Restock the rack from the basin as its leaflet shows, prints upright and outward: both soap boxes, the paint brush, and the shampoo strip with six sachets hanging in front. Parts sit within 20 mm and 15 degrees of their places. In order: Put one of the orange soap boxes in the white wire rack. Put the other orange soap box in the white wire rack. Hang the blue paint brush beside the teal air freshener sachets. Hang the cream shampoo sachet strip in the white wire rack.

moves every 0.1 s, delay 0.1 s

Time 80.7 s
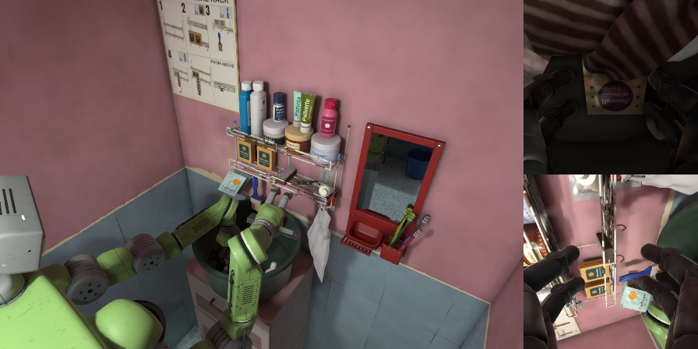C535 R514652425536528589484596477060t519462647i518538646m482538646r482463646e475709356 L467750465499600500423499436074t518545647i518455647m482455647r482543646e408690415

Lt500498500i500503500m500503500r500502501
Lt500492500i500508500m500508500r500500501
Lt500489500i500512500m500512500r500500501
Lt500493500i500512500m500512500
Lt500504500i500512500m500503500r500502500
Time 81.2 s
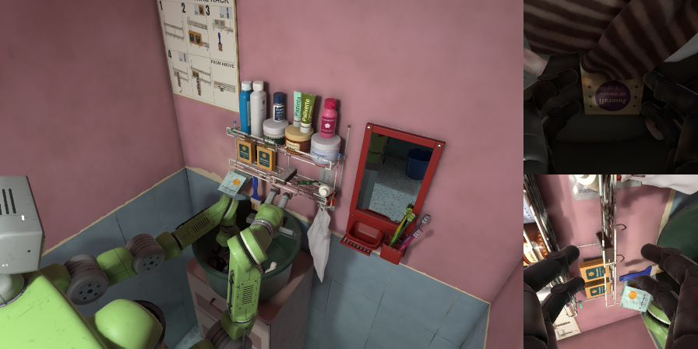C535 R513652425536528589484596477060t519462647i518538646m482538646r482463646e475709356 L467750465499600500423499436061t518539647i518462647m482461647r482541647e408690415

Lt500494499i500505499m500506499r500492499
Lt500491498i500505498m500507498r500489498
Lm500506499r500490499
Lr500491499
Li500506500m500507499
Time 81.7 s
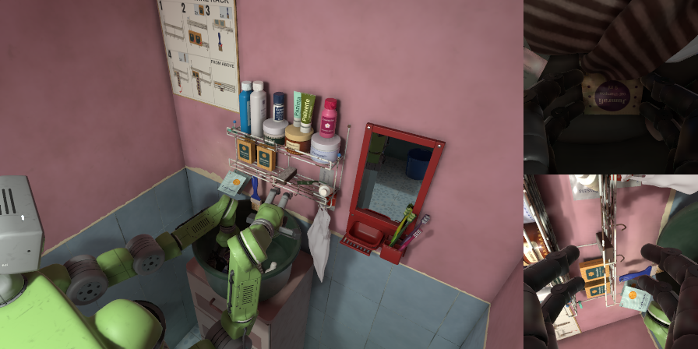C535 R513652425536528589484596477060t519462647i518538646m482538646r482463646e475709356 L467750465500600500423500436051t518534646i518466646m482464646r482539646e408691415

Li500505500
L498504499500500500500
L497503499
L497503499
L497502499
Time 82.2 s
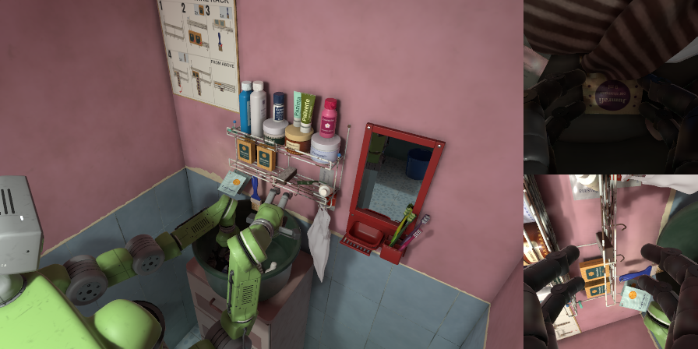C535 R513652425536528589484596477060t519462647i518538646m482538646r482463646e476709356 L467750465500600500423500436049t518532646i518468646m482465646r482539646e408691415

L497501499
Li500503500
L498500499t500495500i500506499m500508499r500490499
L497497499t500494500i500508499m500510499r500489499
L497494499t500493499i500509499m500511499r500488499
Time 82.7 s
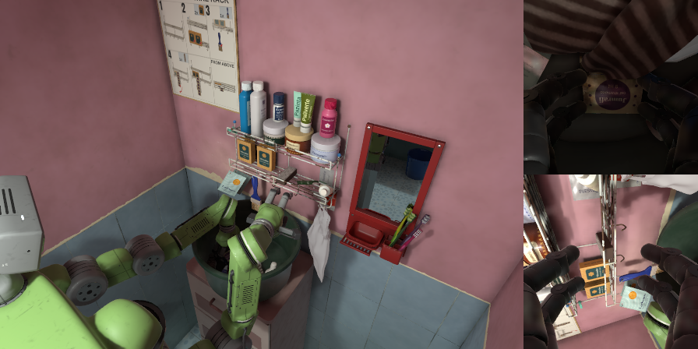C535 R513652425536528589484596477060t519462647i518538646m482538646r482463646e476709356 L467750465500600500423500436048t518532646i518469646m482467646r482537646e408691415

L498490499t500493499i500511498m500510499r500489499
L498485499t500492498i500512497m500512497r500488498
L498486498t500491498i500514497m500513497r500486498
L498490498t500490498i500515497m500515497r500485497
L498494499t500489497i500516496m500516496r500483496
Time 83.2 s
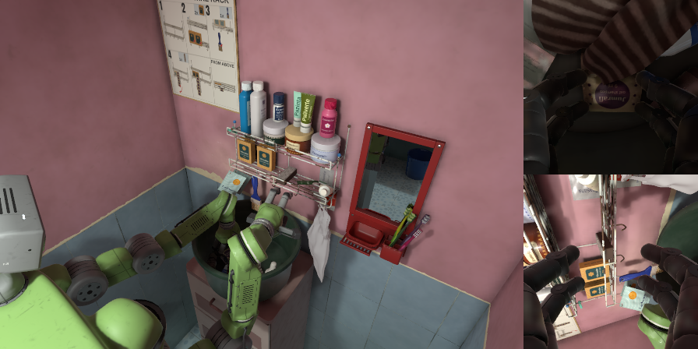C535 R513652425536528589484596477060t519462647i518538646m482538646r482463646e476709356 L467745465500600500423500436047t518532646i518469646m482469646r482535646e408690415

Lt500488497i500518495m500517495r500482496
Lt500487497i500519495m500519495r500480496
hold
L497498499
Le501495501
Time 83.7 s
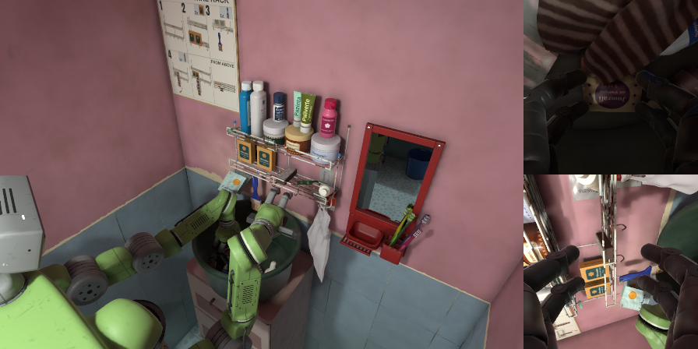C535 R513652425536528589484596477060t519462647i518538646m482538646r482463646e476709356 L467744465500600500423500436047t518532646i518469646m482469646r482535647e408689415

Rt500505500i500496500m500496500r500504500 L498497498
Ri500495500m500495500r500505500 L498493498501501499500
Rt500505500 L498485498502503499500
Rt500505500i500495500m500495500r500505500 L499471498503506498500
Rt500505500i500495500m500495500r500504500 L502459496504511498500
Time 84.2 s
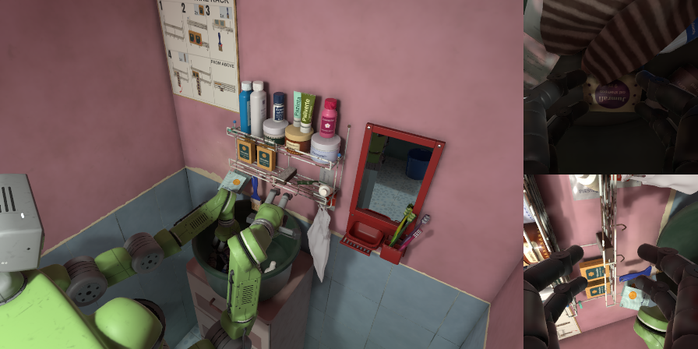C535 R513652425536528589484596477052t519466647i518534646m482534646r482467646e475709355 L467741465501600501422501438047t518532646i518469646m482469646r482535647e408688414

Rt500505500i500495500r500505500 L505451494506515497500
Rt500506500i500495500m500495500r500504500 L507446493508519497500
Rt500506500i500495500m500495500r500504500 L509444492511522496500
Rt500506500i500495500r500504500 L510443490514524496500
Rt500506500i500495500m500496500r500504500e501500501 L510443490517525496500e499485483
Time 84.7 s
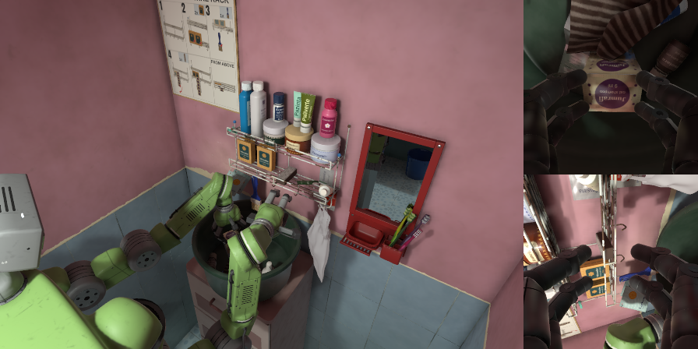C535 R513652425536528589484596477036t519475647i518527646m482527646r482473646e475709355 L471716463508599513408513464047t518532646i518469646m482469646r482535647e408681410

Rt500506500i500495500m500496500r500504500e502500501 L511444490520526496500e498487482
Rt500506500i500495500m500496500r500504500 L510444490522526496500
Rt500505500i500495500m500496500r500504500 L509444490524524497500
Rt500505500i500495500m500496500r500504500 L508443491526522497500
Rt500505500i500495500m500496500r500504500 L507443492528520497500
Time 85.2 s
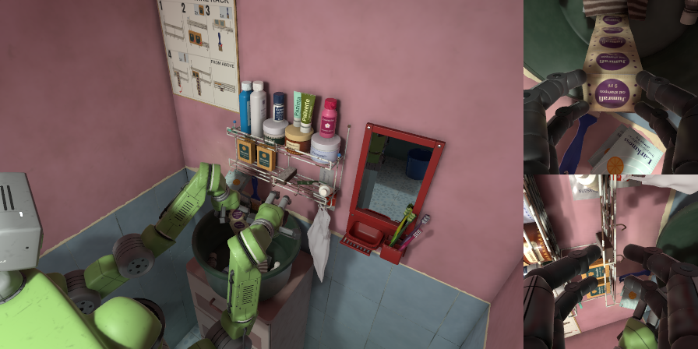C535 R513652425536528589484596477020t519484647i518520646m482521646r482478646e475709356 L478687459527588539404523515047t518532646i518469646m482469647r482535647e407677401

Rt500505500i500495500m500496500r500504500 L506442493530518498500
Rt500505500i500495500m500496500r500504500 L505441494530515497500
Rt500505500i500495500m500496500r500504500 L504441495528510495500
Rt500505500i500495500m500496500r500504500 L503440497526506492500
Rt500504500i500495500m500496500r500504500 L503441498525504491500
